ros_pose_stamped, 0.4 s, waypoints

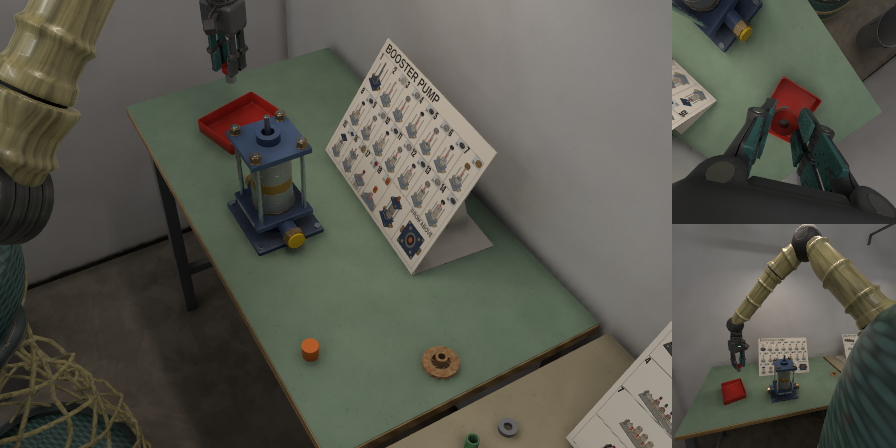R 757 -133 227, 0 1 -100, 9 100 1, 30. Base. Camera -357 -935 1112, 63 31 -71, 44 -90 0
pose: {position: {x: 0.7572, y: -0.1331, z: 0.2273}, orientation: {x: 0.045, y: 0.999, z: 0.003, w: 0.000}}
gripper: {position: 0.0303}
base: {forward: 0.0000, left: 0.0000, turn_left: 0.000}

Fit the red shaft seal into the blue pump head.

pose: {position: {x: 0.6736, y: -0.2422, z: 0.2899}, orientation: {x: 0.046, y: 0.999, z: 0.001, w: -0.004}}
gripper: {position: 0.0221}
